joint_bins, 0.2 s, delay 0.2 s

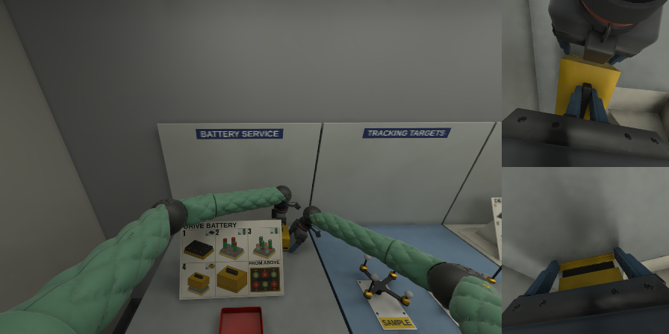R joints 62 29 -78 68 -88 64 118, 918 -106 17, -3 45 -89, -100 -5 1, 102. L joints 75 14 -90 68 77 -81 -33, 914 -46 105, 0 0 -100, -100 -4 0, 15. Torso joints 844. Base. Camera 162 9 787, 91 11 -41, 12 -99 0

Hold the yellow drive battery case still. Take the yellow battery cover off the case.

128 128 128 128 128 128 128 227 128 128 128 128 128 128 128 0 128 128 128 128
